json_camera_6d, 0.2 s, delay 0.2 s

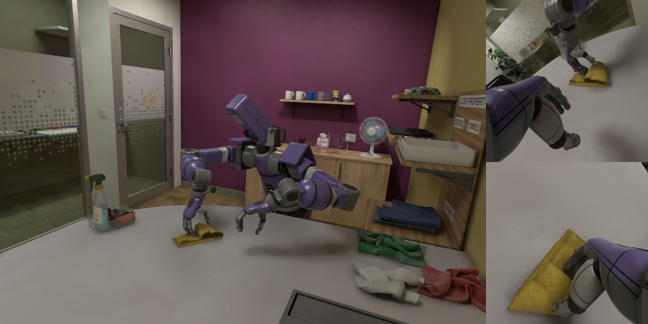R -185 283 1282, 32 84 45, -76 51 -41, 60, tips 15 9 124, 21 84 126, 4 85 125, -12 85 122. L 25 258 1130, -22 95 24, 97 24 -9, 47, tips 15 -16 125, 21 -78 126, 4 -78 126, -12 -79 121. Base. Camera 617, 4 -97 -22
{"right": {"position": [-0.185, 0.283, 1.282], "rotation": [0.571, 0.206, -0.795, -0.757, 0.507, -0.412], "gripper": 0.060, "thumb": [0.015, 0.009, 0.124], "index": [0.021, 0.084, 0.126], "middle": [0.004, 0.085, 0.125], "ring": [-0.012, 0.085, 0.122]}, "left": {"position": [0.025, 0.258, 1.130], "rotation": [0.148, -0.215, 0.965, 0.965, 0.244, -0.093], "gripper": 0.047, "thumb": [0.015, -0.016, 0.125], "index": [0.021, -0.078, 0.126], "middle": [0.004, -0.078, 0.126], "ring": [-0.012, -0.079, 0.121]}, "base": [0.000, 0.000, 0.000]}

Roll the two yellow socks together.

{"right": {"position": [-0.181, 0.281, 1.284], "rotation": [0.570, 0.205, -0.796, -0.766, 0.483, -0.425], "gripper": 0.073, "thumb": [0.015, 0.003, 0.124], "index": [0.021, 0.091, 0.126], "middle": [0.004, 0.091, 0.125], "ring": [-0.012, 0.091, 0.122]}, "left": {"position": [0.025, 0.258, 1.130], "rotation": [0.149, -0.214, 0.966, 0.965, 0.246, -0.094], "gripper": 0.046, "thumb": [0.015, -0.016, 0.125], "index": [0.021, -0.077, 0.125], "middle": [0.004, -0.078, 0.125], "ring": [-0.012, -0.079, 0.121]}, "base": [0.000, 0.000, 0.000]}
